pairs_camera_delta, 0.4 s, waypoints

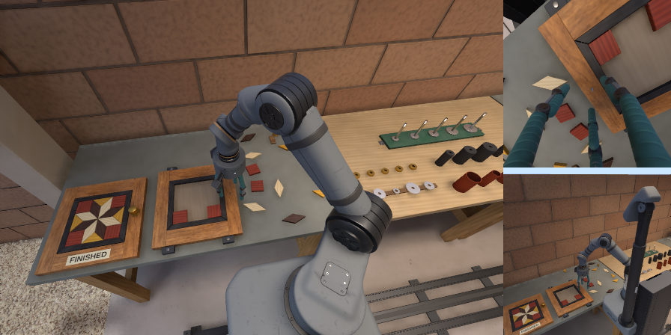R -71 85 839, -1 62 78, -94 27 -22, 73. Base. Head -10 52. Camera 770, 0 -62 -79

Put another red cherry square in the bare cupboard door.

position x=+94 y=-33 z=+36 rotation rx=-0.1 ry=+1.4 rz=+1.2 | base forward=+0 left=+0 turn_left=+0.0 | head pan=-0.1 tilt=-0.1
